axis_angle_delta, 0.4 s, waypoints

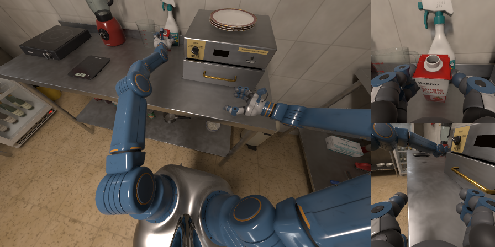R 457 -98 88, 33 92 -21, 94 -34 0, 85, tips 0 -55 116, 15 53 117, -15 53 117. L 855 356 114, 98 20 0, 20 -98 -3, 47, tips 0 36 116, 15 -35 117, -16 -32 117. Camera 47 17 495, 51 13 -85, 25 -97 0

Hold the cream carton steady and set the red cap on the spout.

right position: 0.0 0.0 0.0; rotation: 0.01 -0.03 -1.00 0.5; gripper: 8.6; thumb: 0.0 -0.1 0.0; index: 0.0 0.0 0.0; middle: 0.0 0.0 0.0
left position: -0.4 -0.1 1.2; rotation: 0.46 -0.89 0.05 0.1; gripper: 3.3; thumb: 0.0 -0.9 -0.2; index: -0.2 1.0 -0.3; middle: 0.1 0.4 -0.1
